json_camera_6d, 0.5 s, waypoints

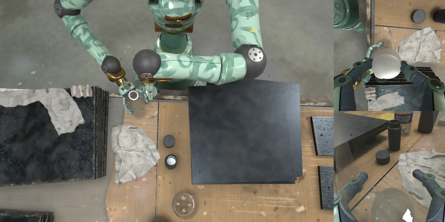R -98 -15 920, 56 83 7, -80 56 -20, 51, tips 0 -30 96, 0 32 96. L -45 -58 772, 1 30 95, 0 95 -30, 25, tips 0 15 95, 0 -21 96. Camera 978, 0 -30 -95
{"right": {"position": [-0.098, -0.015, 0.920], "rotation": [0.203, -0.052, -0.978, -0.803, 0.563, -0.197], "gripper": 0.051, "thumb": [0.000, -0.030, 0.096], "index": [0.000, 0.032, 0.096]}, "left": {"position": [-0.045, -0.058, 0.772], "rotation": [1.000, -0.004, -0.005, 0.002, 0.953, -0.303], "gripper": 0.025, "thumb": [0.000, 0.015, 0.095], "index": [0.000, -0.021, 0.096]}}

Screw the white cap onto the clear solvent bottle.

{"right": {"position": [-0.097, -0.014, 0.922], "rotation": [0.203, -0.048, -0.978, -0.803, 0.563, -0.195], "gripper": 0.036, "thumb": [0.000, -0.013, 0.094], "index": [0.000, 0.010, 0.094]}, "left": {"position": [-0.101, -0.069, 0.771], "rotation": [0.601, -0.763, 0.238, 0.799, 0.573, -0.183], "gripper": 0.010, "thumb": [0.000, -0.016, 0.073], "index": [0.000, 0.024, 0.054]}}
